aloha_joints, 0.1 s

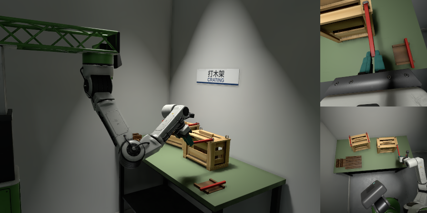R joints 85 43 -76 121 -140 86 16, 795 -132 991, 60 -1 -80, 0 -100 1, 12. Torso joints 494. Base. Camera 1 -1080 1355, 53 84 -14, 85 -53 3
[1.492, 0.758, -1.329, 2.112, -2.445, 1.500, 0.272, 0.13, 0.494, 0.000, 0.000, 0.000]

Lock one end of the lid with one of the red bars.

[1.469, 0.764, -1.317, 2.093, -2.447, 1.494, 0.274, 0.00, 0.494, 0.000, 0.000, 0.000]
